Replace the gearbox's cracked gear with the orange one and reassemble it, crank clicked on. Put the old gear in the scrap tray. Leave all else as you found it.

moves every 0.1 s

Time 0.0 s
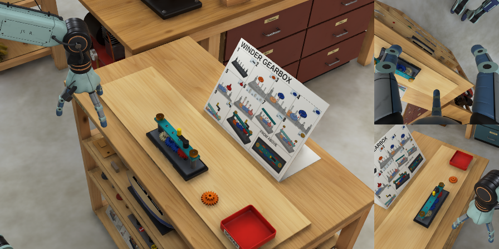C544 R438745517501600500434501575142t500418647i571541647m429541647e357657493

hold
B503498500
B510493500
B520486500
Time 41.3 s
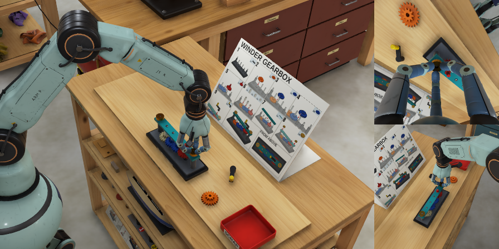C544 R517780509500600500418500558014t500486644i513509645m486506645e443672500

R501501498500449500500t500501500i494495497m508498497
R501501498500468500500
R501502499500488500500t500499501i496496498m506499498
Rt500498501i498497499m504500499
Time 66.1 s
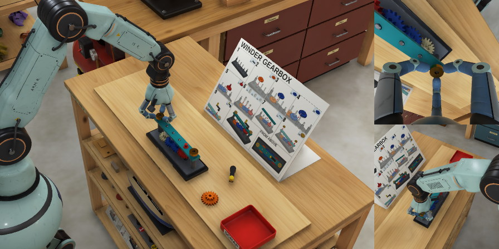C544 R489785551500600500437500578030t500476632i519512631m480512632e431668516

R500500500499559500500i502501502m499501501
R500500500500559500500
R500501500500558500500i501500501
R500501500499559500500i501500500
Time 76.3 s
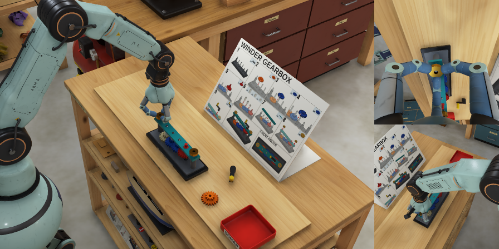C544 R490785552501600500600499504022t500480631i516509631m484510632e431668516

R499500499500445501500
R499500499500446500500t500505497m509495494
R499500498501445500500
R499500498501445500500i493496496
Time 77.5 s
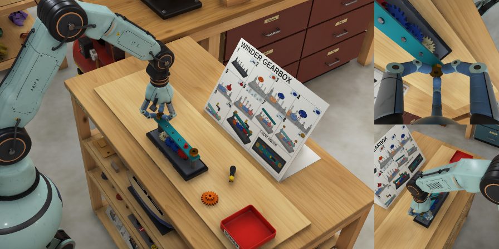C544 R489785551500600500424500565022t500481631i516509631m484510632e431668516

R501500499501445500500
R501499500500446500500i493496496
R501498500500450500500
R501498500501468500500
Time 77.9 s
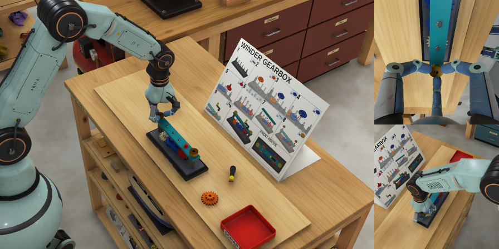C544 R489784551500600500402500479022t500481631i516509631m484510632e431668516

R501499500501489500500
hold
Rt500502499i496499498m506497496
R501499500i495498498m506496496
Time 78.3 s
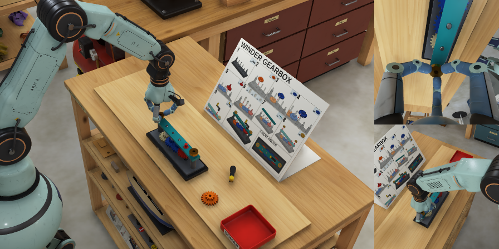C544 R489784551500600500405500469022t500481631i516509631m484510632e431668516

R501493500m505496497
R502487501500503500500t500503498i495497496m506495495
R508490504499519500500t500502498i496498497m505496496
R514497507499537500500
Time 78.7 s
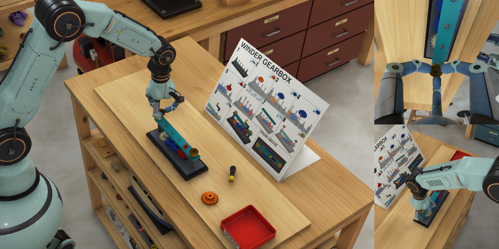C544 R491780552500600500402500481022t500480631i516509631m484510631e430667515

R520505510500547500500t500503498
R525510512500551500500t500504498i495497497m506496496
R526513512499553500500t500505497i494497496m507496495
R525513512499553500500t500506497i493497496m508495495
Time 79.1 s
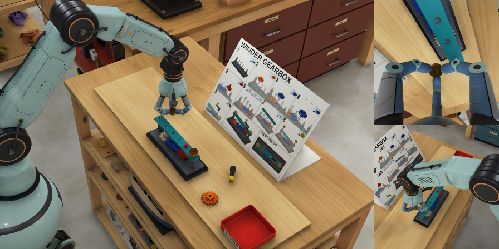C544 R501784556500600500415500553022t500480631i516509631m484510631e438675520

R525513512500554500500
R524513511500554500500
R524513511499554500500
R525513512499554499500
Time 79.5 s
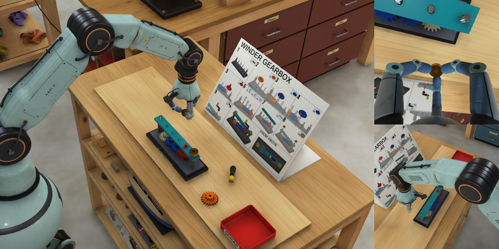C544 R510789561499600500472500596022t500480631i516509631m484510631e447685524

R525513512499553499500
R524513512500552500500
R524515512500553500500
R522516510499550499500
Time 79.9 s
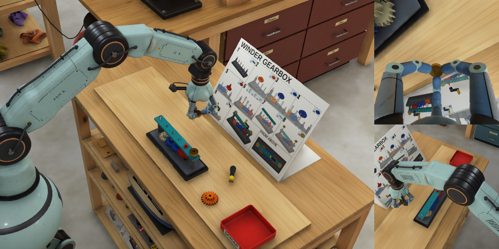C544 R523796566498600500558501581022t500480631i516509631m484510631e455698528

R515518507499536499500
R508519504500519499500
R503518502
R501515500501502500500t500504497i495497496m506496496
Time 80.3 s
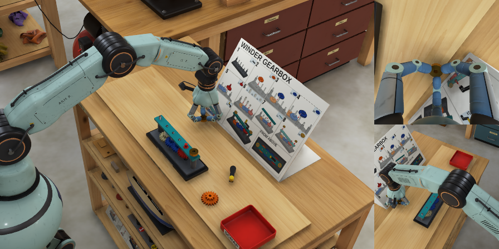C544 R527804568499600500583501556022t500480631i516509631m484510631e459707530

R500509500t500503498i497497497m504497497
Ri497497498
Ri495497498m505496497
Rt500504499i494496497m506495496
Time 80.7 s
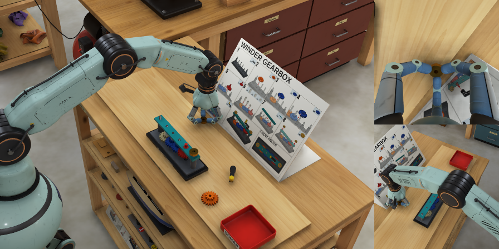C544 R527806568499600500584501555022t500480630i516509630m484510631e459708530

Ri495497498m505496497
R499502500t500501500i498499499m502499499
Rt500499500i501501500m499501500
R500501500t500496500i503502500m497502500
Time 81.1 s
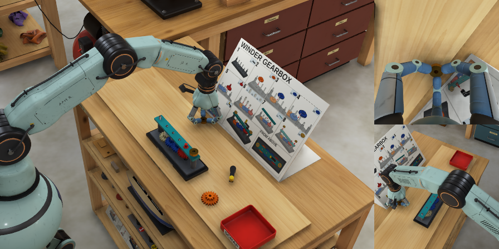C544 R527806568499600500584501555022t500481630i516509630m484511631e459707530

R500499500t500495500i504502500m496502500
R500492500t500497500
R499484499t500498501i503501501m497501500
R499480496t500499502i502501502m497501501
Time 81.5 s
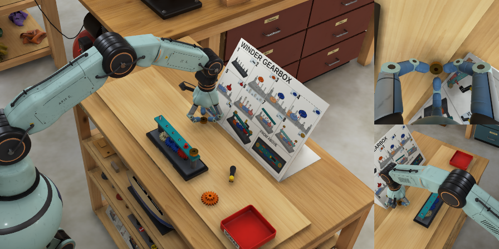C544 R527802568499600500584501555031t500476630i520511631m480513631e458705529

R498479490t500499502i502501502
R496480476t500499501i502501501
R494481462
R492481452
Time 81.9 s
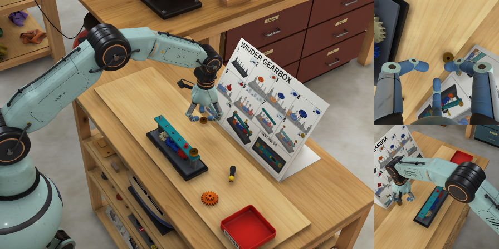C544 R525793558499600501583501555035t500475632i522512632m478513632e455695523

R491481447
R491482445499500500500
R491482445
R492481446500500500500
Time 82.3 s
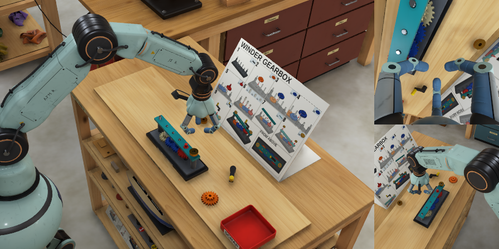C544 R521785535500600500583500555035t500474632i522513632m478513632e449680511

R492482446
R492485450499500500500
R493490459
R496501473
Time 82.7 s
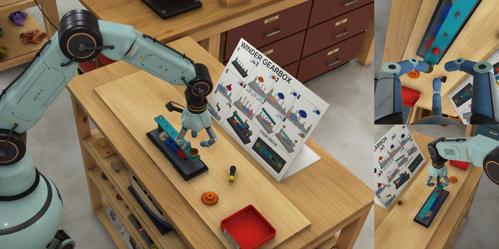C544 R517779513500600501583499555035t500474632i522513632m478513632e443672502

R498511485
R499515494
R500515499
R500509500
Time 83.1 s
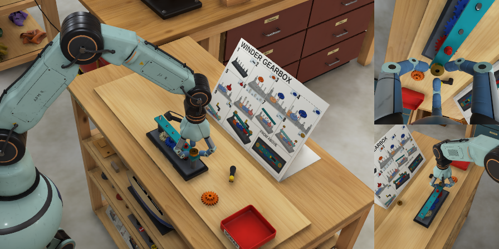C544 R517784509500600500583500555035t500474632i522513632m478513632e445673501

hold
R500500500
hold
Rt500505500i496498500m504497500
R500500501
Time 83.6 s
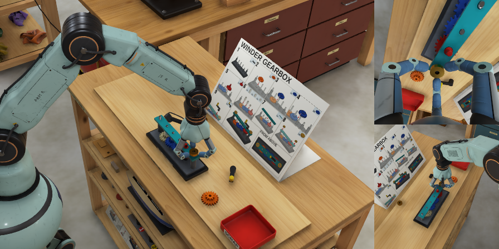C544 R517785509500600500583500555034t500476632i522512632m479513632e445674501

R500501502t500505500i496498500m504497500
Ri496498500m503498500
Rt500498500i499500499m501500499
Rt500501498i496498497m504498497
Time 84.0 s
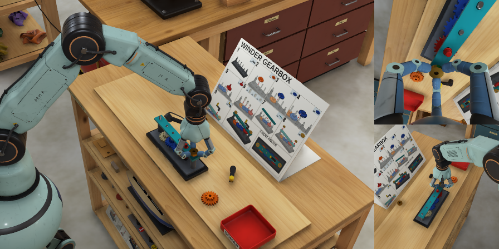C544 R517785510500600500583500555025t500479632i518510632m482510633e445674501

R500499500t500504497i493496495m507496495
R500493500t500506497i492496495m508495495
R501486501t500505499i494497498m507496497
R506485506t500504499
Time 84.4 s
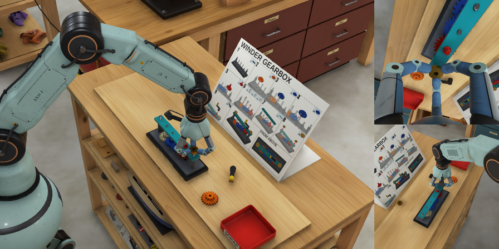C544 R517782510500600500583500555022t500480631i516509631m483509631e444673501

R514490513
R525504523i494497497
R533516531
R539523536i494497496m507496496
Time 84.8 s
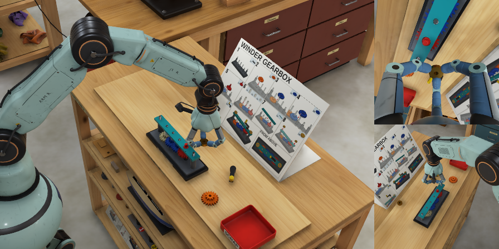C544 R525782517499600500583501555022t500480632i516509632m484509632e451681505

R540525537t500505497i493496495m508495495
R538525535t500506496i492496494m509495494
R534524532i491496494m510495494
R524522523i491496495
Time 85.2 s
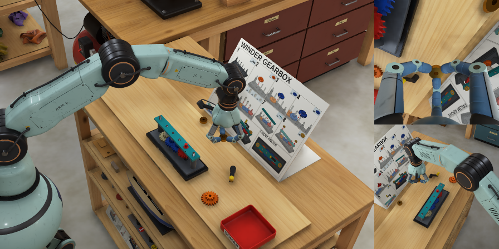C544 R543793534499600499583501555022t500480631i516509631m484509632e465703512

R514520513
R507519506t500506497
R502519502t500505498i492497496m508495496
R501518501t500503498i494498496m506496496
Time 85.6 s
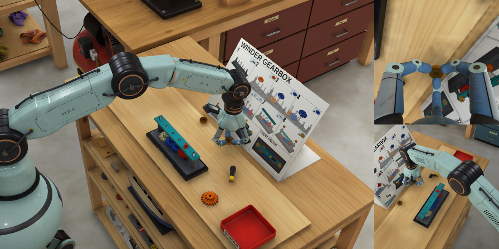C544 R547802537499600500583501555022t500480631i516509631m484510632e468713514

R500515500
R500509500i494498497
R500503500
hold
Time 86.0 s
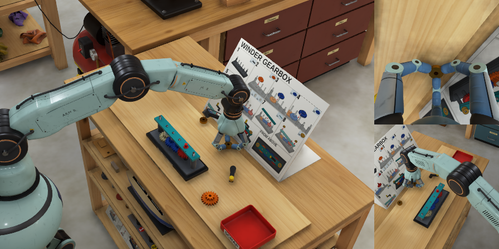C544 R547807538500600500583500555022t500480631i516509631m483509632e469715514

hold
Rt500502499i497499498m504498498
R500499500t500500501i499500500m501500500
R500498500t500498500i502501500m498501500
R500497500t500496500i504502500m496502500
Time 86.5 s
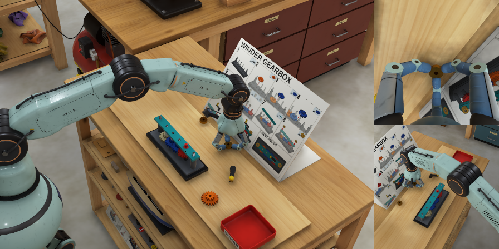C544 R547806538500600500583500555025t500479632i517510632m482510632e469714514

R500491500t500496499
R499485500t500500499i500500499m501500500
R495480499t500492502i510506504m491506503
R488478498t500488506i511507506m489506505
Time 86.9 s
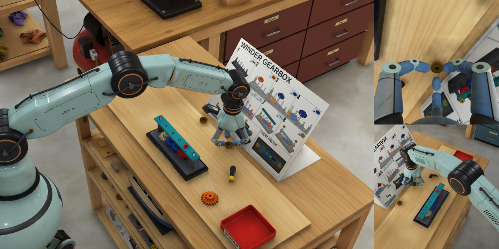C544 R547800537500600500583500555033t500475632i521512632m479512633e467710514

R474476496i510506505m490506504
R459476494
R450476492
R446476491
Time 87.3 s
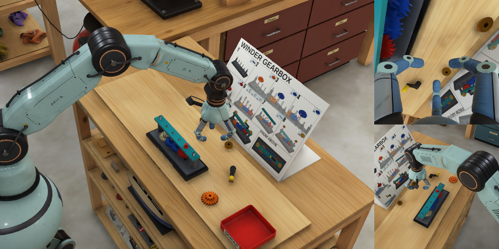C544 R531790535501600500583499555055t500464637i530518637m470518637e456689512

R447476491
R449478492
R457486494
R468495495
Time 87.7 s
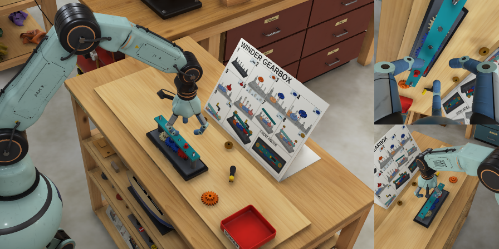C544 R509781532501600500583499555055t500464637i530518637m469518637e439671509

R483508497
R495517499
R500519500
R501516501
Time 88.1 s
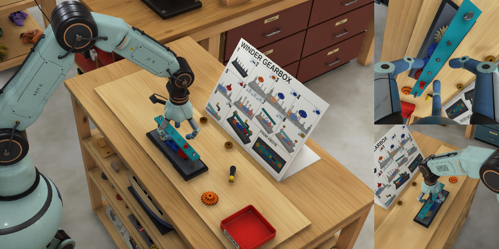C544 R505787532500600500583500555055t500464637i530518637m469518637e439671509

R499510500
hold
R500500500
hold
Rt500503498i495497496m505497496
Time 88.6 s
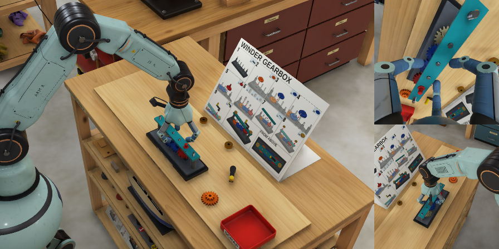C544 R505789532500600500583500555055t500464637i530518637m469518637e440672510

Rt500513496i490494496m510494496
R501501500t500512496m510494497
Ri494496498
Rt500493502i500499499m505496499
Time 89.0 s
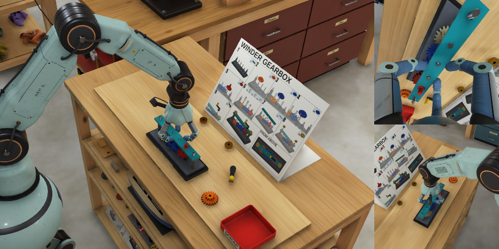C544 R505789532500600500583500555038t500472635i523514634m478514634e440672510

Rt500495501i497497498m503497498
Rt500501499i494496496m505496496
Rt500507495i489493494m509494494
R499499500t500507496i490494495m509494495
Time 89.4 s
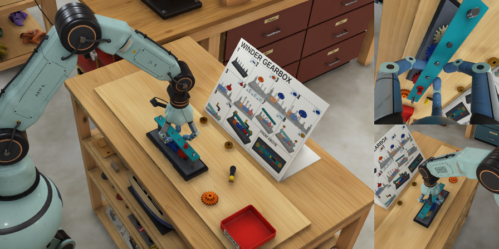C544 R505790532500600500583500555033t500469635i518512631m482512631e441673510

R499493500t500508495i491493497m509493496
R499486500t500509495
R499479499i494493497m504493498
R501478501t500508496i493493495m505493496
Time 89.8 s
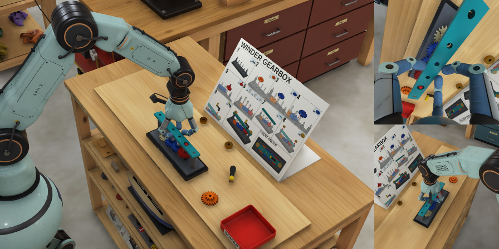C544 R505784532500600500583500555026t500470633i513511631m488512631e438670509

R512488508
R523501516
R533513523500500500500
R539521527
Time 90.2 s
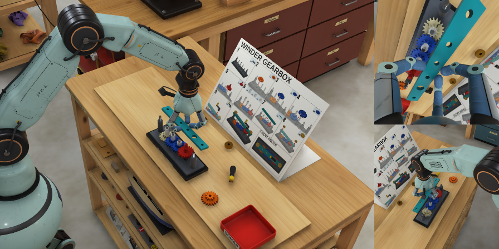C544 R514783538500600500583500555025t500470633i511511631m489511630e444676512

R542525528
R542525529
R539524527
R534522523
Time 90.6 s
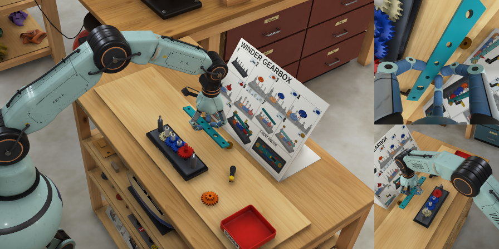C544 R532794550499600500583501555025t500470633i511511631m489511630e458697520

R525520517
R515519510
R507517504
R503514501
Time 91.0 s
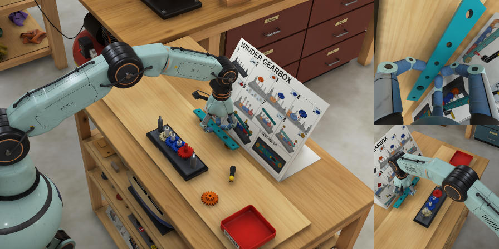C544 R539802555499600500583501555025t500470633i511511631m489511630e464710522

R501507501
hold
R499502500
hold
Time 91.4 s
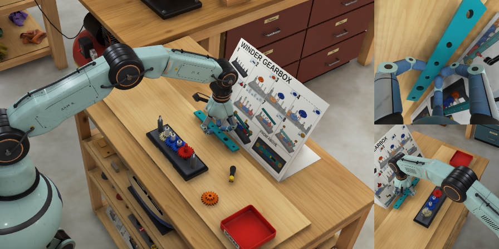C544 R539804555500600500583500555025t500470633i511511630m489511630e464711523

hold
R500499500503500495500
R499497500505500491500
R499497499505500492500
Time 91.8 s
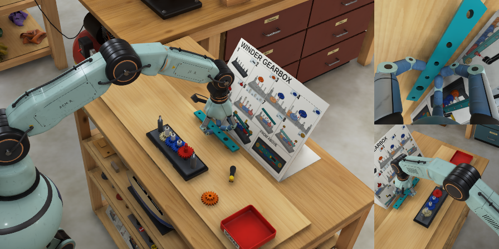C544 R539803555507600504583492555024t500469633i510511630m490511630e462705522

R500498500504500495500
R500500500502500497500
hold
R500499500
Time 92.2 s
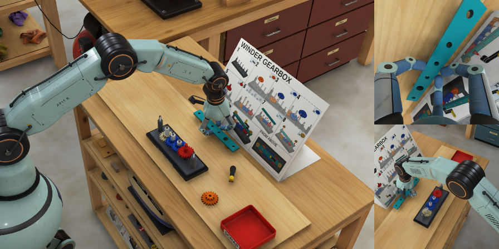C544 R540803555512599507582486555024t500469633i510511630m490511630e460701521

hold
Rt500508497i497495498m502495498
Rt500506499i502498501m498498501
R500499500t500500501i512504505m488504505
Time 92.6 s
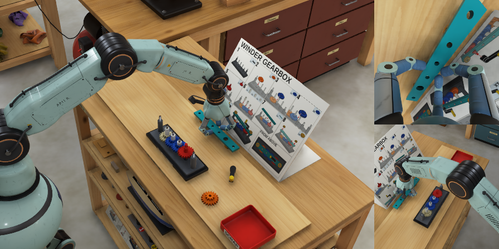C544 R540803555512599507582486555025t500469633i510511630m489511630e460701521

R500498500t500495504i519508507m481508507
Rt500495503i519508506m481507506
R500499500i512504503m488504503
R500498500m495501501
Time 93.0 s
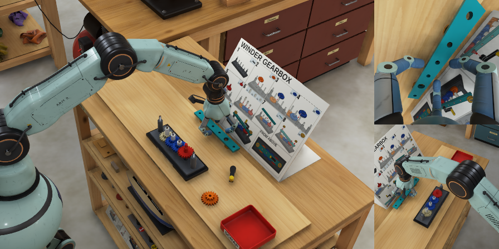C544 R540802555512599507582486555055t500465637i530518638m469518637e460701521

R500492499i502499500m499500500
R498487497t500503498i495497495m505497495
R493484491500500501500t500513496i490494495m510494495
R487483484499500502500t500511496i490494496m510494496
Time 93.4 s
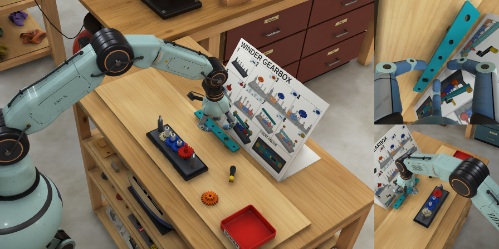C544 R537797552511599507582486555040t500473634i525514633m475514633e458697519

R482483476498500503500i492495499m508495499
R478483470498500503500
R475483467498500503500t500501500
R474483466498500504500t500503500i499500499m501500499
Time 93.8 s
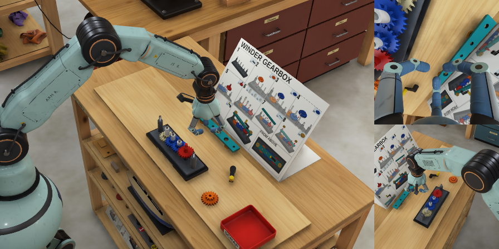C544 R527789539508600505583491555028t500477632i519511633m481511633e452684513

R474484466498500504500i499500500m501500500
R474484466497500504500t500501500
R476486469497500504500
R478489471498500503500
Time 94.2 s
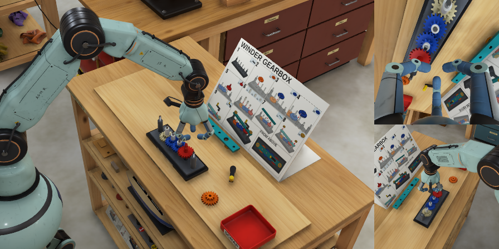C544 R517783526503600502583496556026t500479632i518511633m482511633e444674507

R482495476498500503500
R487500483
R494509491
R498517497499500501500
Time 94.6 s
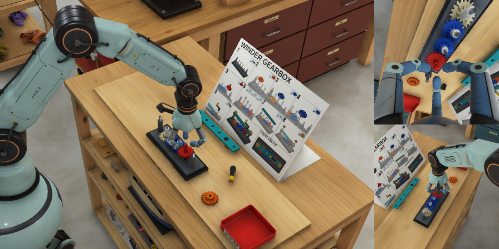C544 R511784518501600501583499556026t500479632i518511633m482511633e441671504

R500519500
R500515501
R499508500
hold
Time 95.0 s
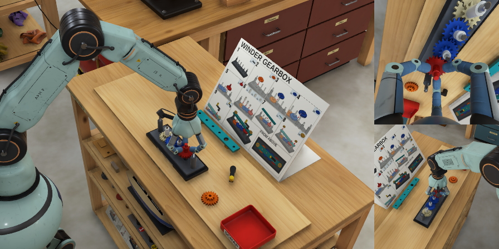C544 R511790519500600500583500556026t500479632i518511633m482511633e444673505

hold
R501500500
Rt500504500i495497500m504497500
R500501500
R500501500t500504500i495497500m505497500
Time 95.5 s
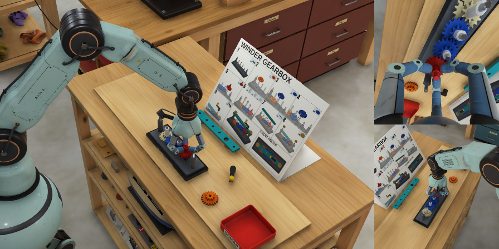C544 R511790519500600500583500556018t500482632i514508633m485508633e444673505

Rt500504500
Rt500500499i498499499m502499499
Rt500502499i495497497m504498497
R500499500t500503497i493496495m507496495
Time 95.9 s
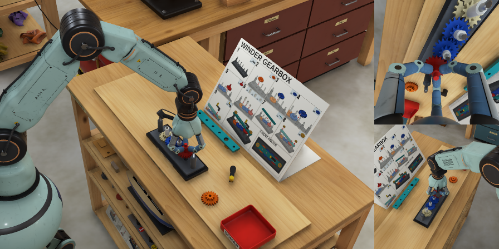C544 R511790519500600500583500556014t500484632i512507632m487507632e444674505

R500494500t500504497i493496495
R500487500t500504498i494497496
R500481500
R502481502
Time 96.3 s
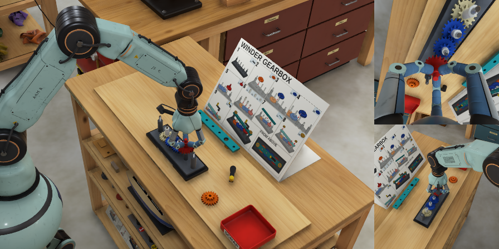C544 R511784519501600500583500556011t500485631i511506631m488507631e441671504

R512492508
R522506515
R530518520
R535525523
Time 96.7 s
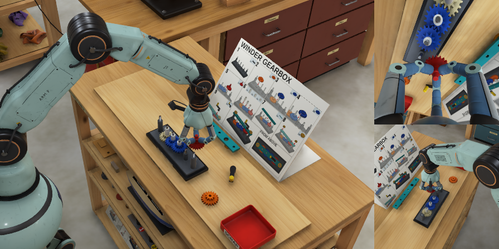C544 R522788525500600500583500556011t500485631i511506631m488507631e448678507

R533528523
R529526520
R521523514
R512519508
